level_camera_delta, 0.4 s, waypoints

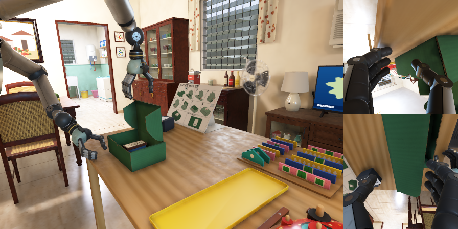R -148 118 890, -1 99 16, -80 9 -59, 94, tips 0 -57 145, 23 55 147, 0 55 147, -23 56 147. L -347 374 836, 76 56 -32, 53 -26 80, 40, tips 0 30 145, 23 -25 146, 0 -28 147, -23 -28 147. Base. Camera 411, -1 25 97, 100 4 0

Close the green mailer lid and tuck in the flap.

R491550499500499500501t500500500i500500500m500500500r500500500 L513503510500500500479t500488500i500509501m500512500r500511500 B500500500
